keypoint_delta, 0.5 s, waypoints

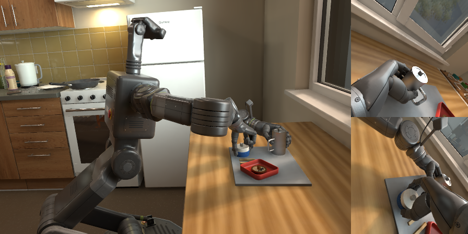R 242 444 1027, 0 100 0, 80 0 59, 52, tips 15 12 124, 24 79 125, 6 79 125, -9 40 63, -21 39 57. L 391 413 1020, -1 30 -95, -100 1 1, 44, tips 16 -16 124, 22 -74 125, 4 -75 125, -12 -75 121, -28 -70 110. Base. Camera 474, -2 27 96, 100 7 0

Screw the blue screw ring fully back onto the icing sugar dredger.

R528426498512501510490501491t503532493i497483497m499482495r500500496l500500497 L500503501515501499485502499t503453483i499528491m500516495r499507499l500500500 B500500500
